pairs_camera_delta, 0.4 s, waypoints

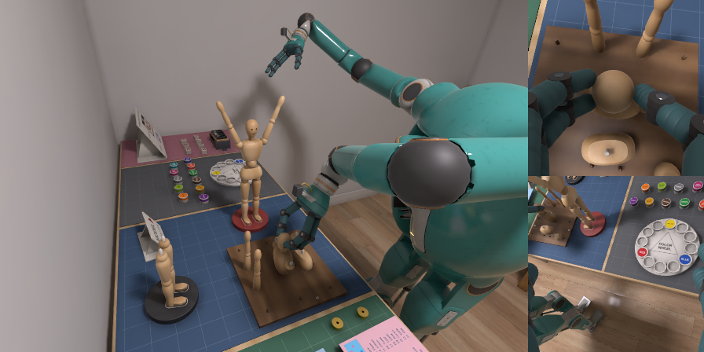R 72 -412 1065, -42 88 -23, -66 -13 74, 126, tips 0 -75 146, 12 74 147, -12 74 147. L 54 152 685, -58 81 11, -47 -44 77, 29, tips 0 22 146, 12 -24 147, -12 -24 147. Base. Camera 584, 4 -87 -49

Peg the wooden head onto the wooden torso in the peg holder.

L: position x=+0 y=+0 z=+0 grip=-3 thumb thumb_x=+0 thumb_y=-1 thumb_z=+0 index index_x=+0 index_y=+1 index_z=+0 middle middle_x=+0 middle_y=+1 middle_z=+0 | base forward=+0 left=+0 turn_left=+0.0
